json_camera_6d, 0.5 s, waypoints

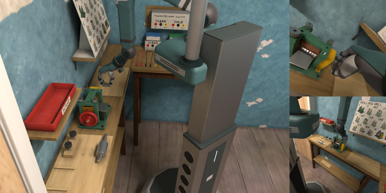R -205 -68 1344, -7 81 58, -96 -21 19, 16, tips 16 31 124, 24 61 125, 5 62 125. Base. Camera 890, 2 -81 -58
{"arm": {"position": [-0.205, -0.068, 1.344], "rotation": [-0.275, 0.548, -0.790, -0.959, -0.214, 0.185], "gripper": 0.016, "thumb": [0.016, 0.031, 0.124], "index": [0.024, 0.061, 0.125], "middle": [0.005, 0.062, 0.125]}, "base": [0.000, 0.000, 0.000]}

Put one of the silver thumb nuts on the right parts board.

{"arm": {"position": [-0.230, -0.064, 1.441], "rotation": [-0.400, 0.521, -0.754, -0.916, -0.260, 0.306], "gripper": 0.001, "thumb": [0.017, 0.050, 0.118], "index": [0.022, 0.052, 0.122], "middle": [0.005, 0.054, 0.121]}, "base": [0.000, 0.000, 0.000]}
